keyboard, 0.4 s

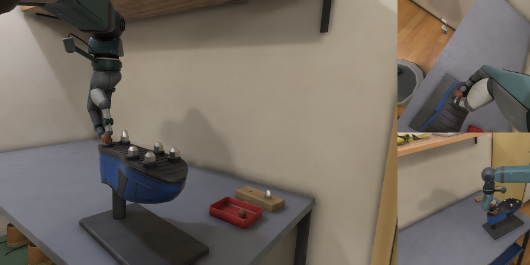R -197 115 600, 36 80 -47, -48 60 64, 8, tips 16 32 124, 15 66 125, 7 44 72. Base. Camera 328, 1 17 98, 100 -4 0

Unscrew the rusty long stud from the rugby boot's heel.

> a2 f1 s4 q47 x8 thumb 0 5 -1 index 1 -4 -1 middle 0 0 -1
